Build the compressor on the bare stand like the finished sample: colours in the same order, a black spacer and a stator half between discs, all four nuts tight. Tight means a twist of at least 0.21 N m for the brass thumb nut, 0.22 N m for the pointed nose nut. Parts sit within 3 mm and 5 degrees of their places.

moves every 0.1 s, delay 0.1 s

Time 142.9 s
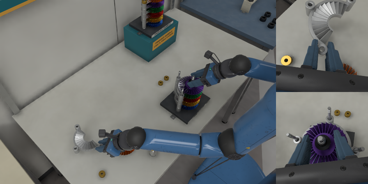C552 R559707431435571528539500592049e675681416 L458732362433571520529500596020e576680340

R510490496 L517489512501509501500
R519483496 L530481521500516500500
R525479499500502500500 L542474529500522500500
R530482511499507500500 L549470533500526501500
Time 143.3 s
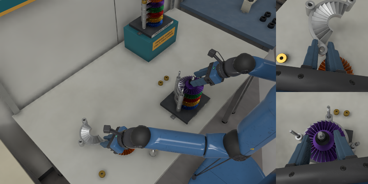C552 R564701430435571528539500592049e681681417 L468726370438571533546500589020e586681339

R532490525500512500500 L552468536500528500500
R531502539500516500500 L554468537501529500500
R530511548500518500500 L554469536501529500500
R529516548500518500500 L554468535501529500500
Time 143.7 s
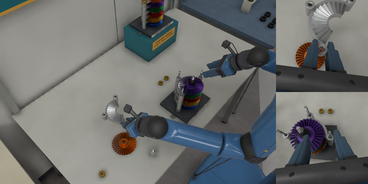C552 R578699443441571540557501582049e690679414 L492712385456571556579501562020e596682337

R527517542500517500500 L554468535500529500500
R520513531501513500500 L555468534500529499500
R513509520501508499500 L556468534501529499500
R506505510 L556472533501529499500
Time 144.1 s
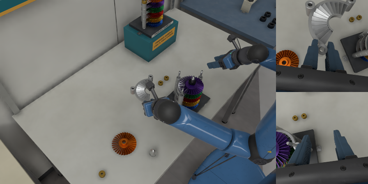C552 R588705459452571551573501568049e693678409 L516698400484571568598501522020e597682336

R501501503500501500500 L555478532501528499500
R499500500500501500500 L553489531501527499500
L549500528501525500500
R500500500 L537506520501519500500
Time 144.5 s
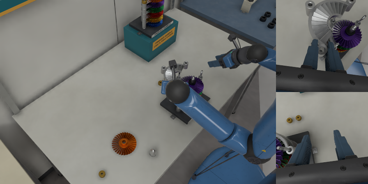C552 R589706461453571553575500566049e693678409 L540691414514571569598500480020e595682337

L523507512500512499500
L511504506500506499500
L503501502
hold
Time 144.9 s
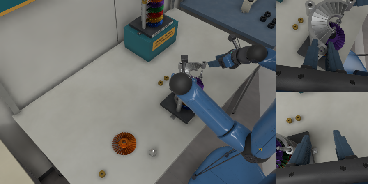C552 R589706461453571553575500566049e693678409 L549693419525571566594500465020e594682337

hold
L500505500
L501510500500499500500
L501512499
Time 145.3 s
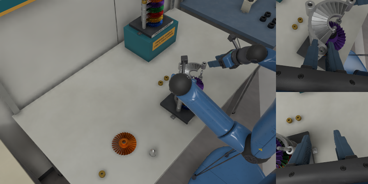C552 R589706461453571553575500566049e693678409 L549696419524571566594500465020e595682336

L500513499501499500500
L500513499
L500510500
L501507500
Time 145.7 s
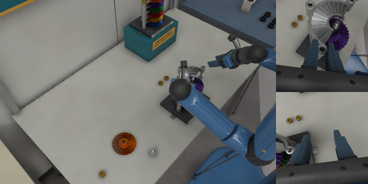C552 R589706461453571553575500566049e693678409 L549701419524571567594500466020e597682335

L500504500
L500502500500500499500
hold
hold
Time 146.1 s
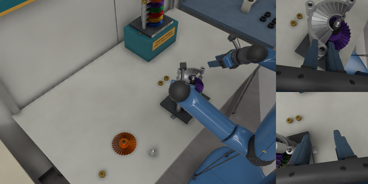C552 R589706461453571553575500566049e693678409 L549703419524571567594500466020e597682335

L500505500
L501510499
L501513499
L501514500
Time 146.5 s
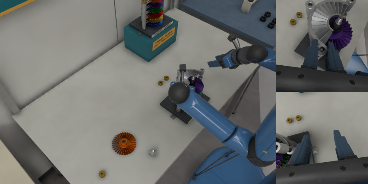C552 R589706461453571553575500566049e693678409 L549706419524570567594500466020e598682334

L501511500
L501506500500500500514
L501502500500500500513
hold
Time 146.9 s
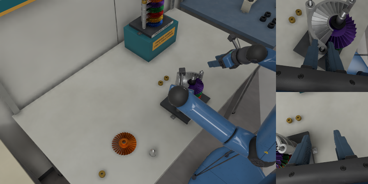C552 R589706461453571553575500566049e693678409 L549710419524571567594500466020e599682334

hold
L500500500
hold
L499499499
L498495495
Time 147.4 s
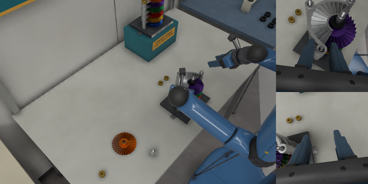C552 R589706461453571553575500566049e693678409 L549710419524570567594500466033e599682334

L496489490
L494482483
L493477479
L494481482
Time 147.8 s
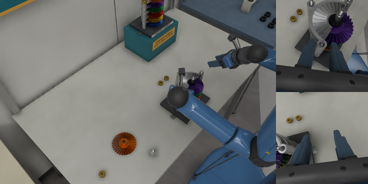C552 R589706461453571553575500566049e693678409 L547704413524570567594500466033e599682334

L496487488
L498493494
hold
hold
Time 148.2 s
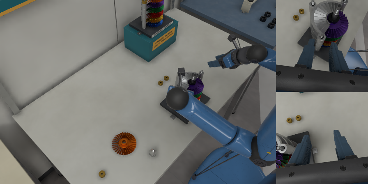C552 R589706461453571553575500566049e693678409 L545699409524570567594500466033e599682335

R500499500 L500500500
R500495500e501495500 L500495500e499495500
R500487500e501487500 L500487500e500487500
R500480500e500481500 L500480500e499481500
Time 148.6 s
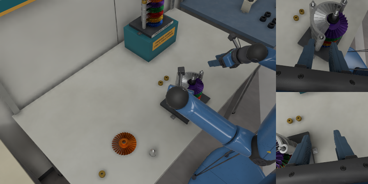C552 R589703461453571553575500566049e693675409 L545696409524570567594500466033e599679335

R501475500e500479500 L500476500e499480501
R501474500e500480500 L500475500e498480501
R500478500e500480500 L500478500e499480500
R499481500e500480500 L500481500e500480500
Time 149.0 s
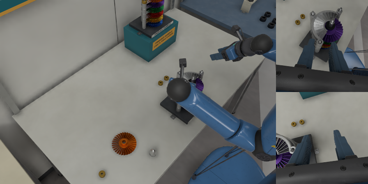C552 R589692461453571553575500566049e692666409 L545685409524570567594500466033e598670335

R500486500e501480500 L500485500e502480499
R500493500e502486500 Le502487499
hold
hold
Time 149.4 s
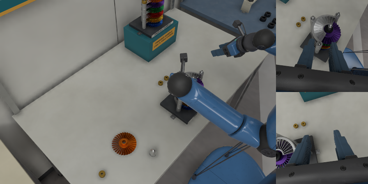C552 R589688461453571553575500566049e693660409 L545682409524570567594500466033e599664335

hold
hold
hold
B503500500
B510500500
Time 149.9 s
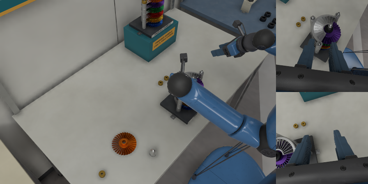C552 R589688461453571553575500566049e692661410 L545682409524570567594500466033e599664335

B518500500
L498501502 B525500500
B530500500
B534499500
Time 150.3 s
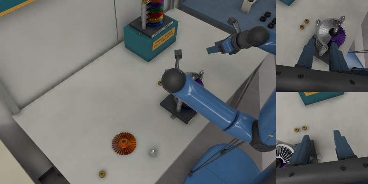C552 R582688468453571553575500566049e685661417 L538681416524570567594500466033e591664342

B536499500
B536500500
B535500500
B532500501
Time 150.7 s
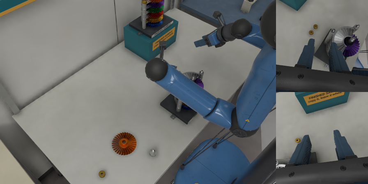C552 R570688480453571553575500566049e673661428 L526682427524570567594500466033e580664353

B528500501
B522500500
B515500500
B507500500
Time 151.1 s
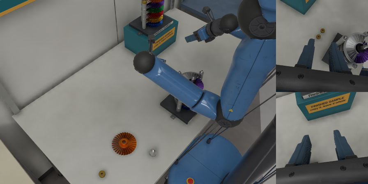C552 R561689487453571552575500566049e666661435 L518682435524571567594500466033e572664360

hold
hold
hold
hold
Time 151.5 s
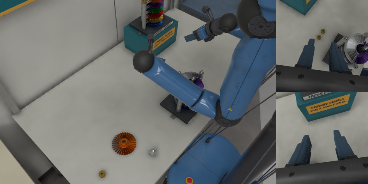C552 R562688486453571553575500566049e665661435 L519681434524570567594500466033e572664361

hold
hold
R500500500
hold
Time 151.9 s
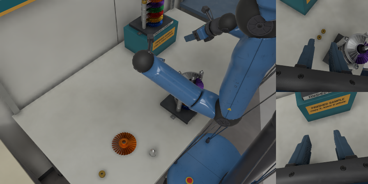C552 R562689487453571552575500566049e665661435 L518682435524570567594500466033e572664361

hold
R500501499499501500500 L500500498500500500516
R495507497496503500500 L496504493498499500500
R489515494491507500500 L491509486496498500500
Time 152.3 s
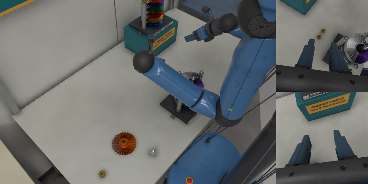C552 R561690486454572552576502565049e664661436 L518682433524571566594500467033e572664361

R481528488483514500500 L483517474493497500500
R474539482476520500500 L476524462490496499500
R470546479474525499500 L472528455488495500500
R467549477473529497500 L470530451487495500500
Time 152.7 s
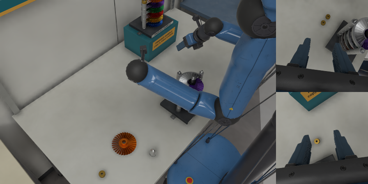C552 R551706479468587537591519536049e647664441 L508692417520580557596495473049e571664362

R467549476473531494500 L469530449487494500500
R468548476475531493500 L469530449486494501500
R470544478479529492500 L470530450486494502500
R474539480483527491500 L471529451487494502500
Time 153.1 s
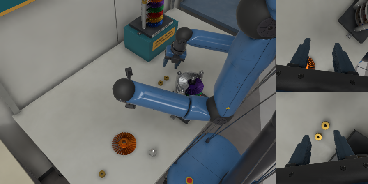C552 R536728469490599512598512484049e620662446 L494706395515589542598491483049e564664363

R481528485488521492500 L471529450487493502500
R488518490492513495500 L470529449487493502500
R495509495496506498500 L469529448487493503500
R499502499499502499500 L469529448486493503500
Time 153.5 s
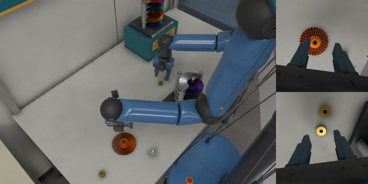C552 R530737464500600500592500461049e606657449 L481719372510596527600491495049e555664362

R500500500 L470528449486493503500
L470528449487493504500
L470527451488494504500
L473524456489494504500
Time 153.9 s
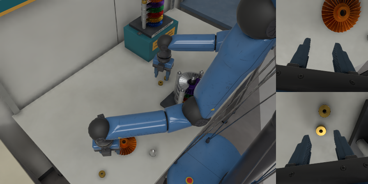C552 R530737464500600500592500461049e605657449 L468732350504600509600495506049e544661359

L479517467491495504500
L487511479494497503500
L494505490
L499500497
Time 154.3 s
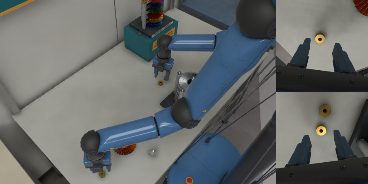C552 R530737464500600500592500461049e605657449 L462737340500600501599499512049e538659357

hold
hold
hold
hold
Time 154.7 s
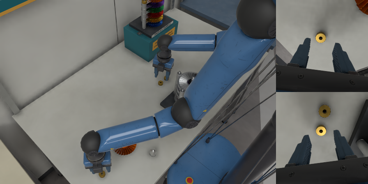C552 R530737464500600500592500461049e605657449 L462737340500600500599500512049e538659357

L499501500
hold
hold
hold
R500506500 L499506500
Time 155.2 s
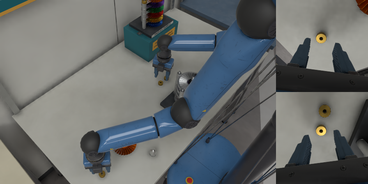C552 R530737464500600500592500461049e605657449 L462737340500600500599500512049e537659357

R499514499499500501500 L499514499
R499522499 L499522499
R499526500500500500500 L500525499
R499519500 L500519499
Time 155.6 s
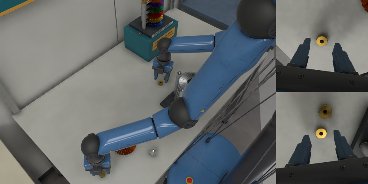C552 R530745463500600499592500461049e601655450 L461745339500600500599500512049e534658356

R500511500500500500460 L500511500500500500460
R500505500500500500460 L500505500500500500460
R501502500500500500460 L500501500500500501460
L500500500500500501460
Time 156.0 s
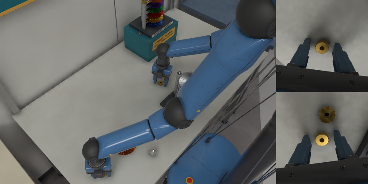C552 R529750464500600500592500461049e599654450 L461750339500600500599500512039e532657355

L501500500500500500468
R500499500500500500462
hold
hold
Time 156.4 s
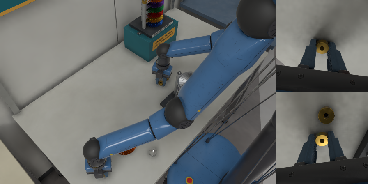C552 R529750464500600500592500461027e599654450 L461750339500600500599500512027e532657355

R500500500
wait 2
R500486500 L500487500
R500473500 L500473500
R501469500 L501469500
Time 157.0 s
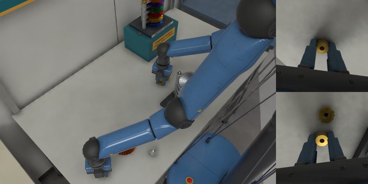C552 R529746464500600500592500461027e602656449 L461746339500600500599500512027e535658356

R501471500 L502471500
R500482500 L501483500
R500495500500500500500 L500495500
hold
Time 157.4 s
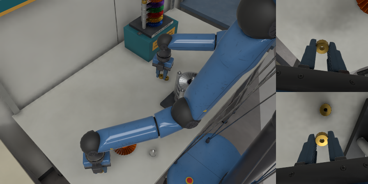C552 R529736464500600500592500461027e605657449 L462736339500600500599500512027e537659356

hold
hold
L500499500499500500500
R502494499500496500500
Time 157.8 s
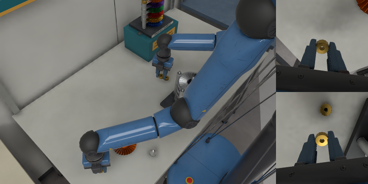C552 R529736464500600500592500461027e605657449 L461736339500600500599500512027e537659357

R503486497501489500500
R504472495501479500500
R507457493500467499500
R510445491500457499500
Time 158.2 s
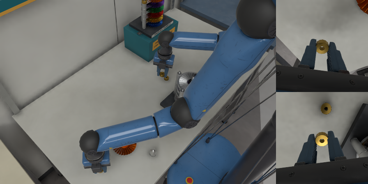C552 R530727462499600501599501484027e610659447 L461736339500600499599500512027e537659357

R512439489500452499500
R515444486500450499500
R519456481499449499500
R525473475499451499500
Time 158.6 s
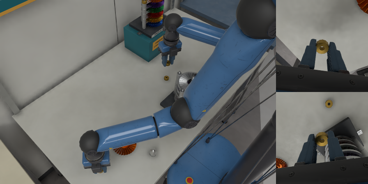C552 R536702456499600501583500555027e615661445 L461736339500600499599500512027e537659357

R531492469500454499500
R530504470500462499500
R523507478500473500500
R513505487499485500500
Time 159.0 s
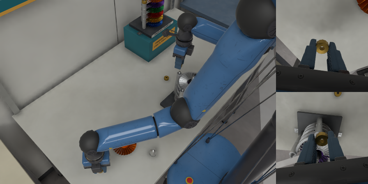C552 R549699444500600501534500594027e626663442 L461736339500600499599500512027e537659357

R505502495
R500501499500499500500
L500500500
hold
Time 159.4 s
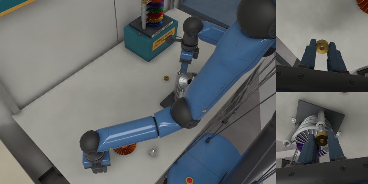C552 R551700442500600500526500597027e628663442 L461736339500600499599500512027e537659357

R498499501
R493500502
R491502502500500499500
R492504502
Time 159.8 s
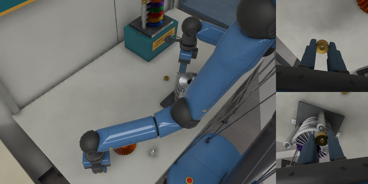C552 R549700442500600500526500597027e625663442 L461736339500600499599500512027e537659357

R495507502
R498510501
R500509500500500501500
R500507500
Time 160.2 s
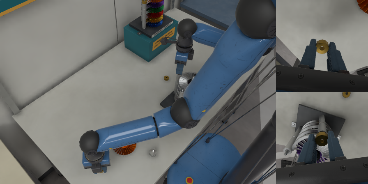C552 R547704443501600500526500597027e624663442 L461736339500600499599500512027e537659357

R500505500
hold
hold
R499501500500525500500
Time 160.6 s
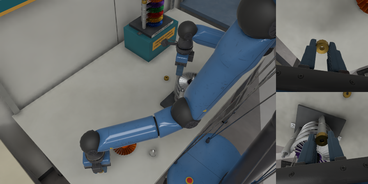C552 R547705443500600500526500597027e625663442 L461736339500600499599500512027e537659357

R499501500500549500500
R499501500500557500500
R499501500500558500500
R499501500500558501500
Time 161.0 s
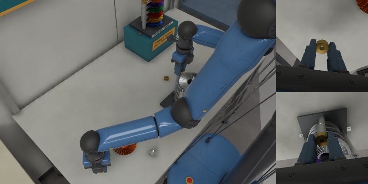C552 R547705443500600500582500557027e625663442 L461736339500600499599500512027e537659357

R499501500500558501500
R499501500500558500500
R499501501500558500500
R499501501500559501500
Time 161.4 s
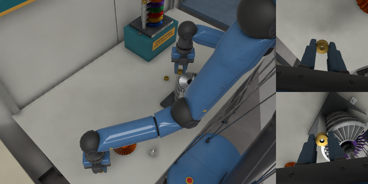C552 R547705443500600500596500473027e625663442 L461736339500600499599500512027e537659357

R499501501500558501500
R499501501500558500500
R499501501500559500500
R500501501500558501500
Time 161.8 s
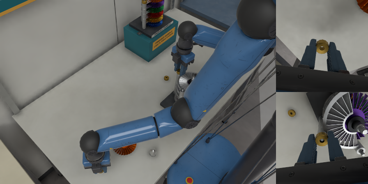C552 R547705443500600500539500408027e625663442 L461736339500600499599500512027e537659357

R500501501500558501500
R500501501500558500500
R500501500500559500500
R500501500500559500500
